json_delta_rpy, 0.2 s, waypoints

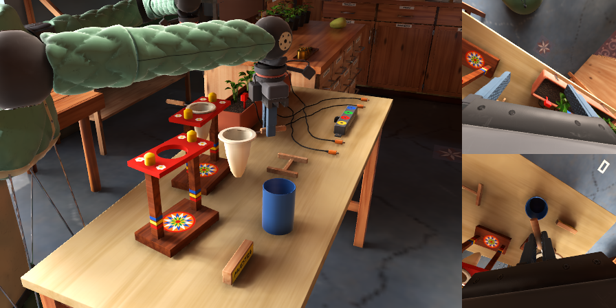R 860 -230 279, 1 0 -100, 35 -94 0, 12. L 579 324 281, 0 0 -100, 0 100 0, 110. Base. Camera 871 -1168 697, -9 88 -46, 99 10 -1

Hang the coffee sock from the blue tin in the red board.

{"right": {"position": {"x": -26.3, "y": 2.4, "z": 9.8}, "rotation": {"roll": -0.1, "pitch": 0.5, "yaw": 14.0}, "grip": 0.00}, "left": {"position": {"x": -0.4, "y": -0.3, "z": 0.4}}}
